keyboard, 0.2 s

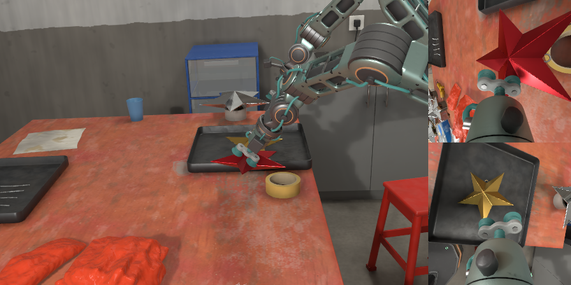R 171 464 1546, -45 88 17, -33 -34 88, 40. L 48 501 1164, -53 79 30, 77 60 -21, 0. Camera 639, -2 36 93, 100 7 0

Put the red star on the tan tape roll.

L> d43 f4 w10 i1 l2
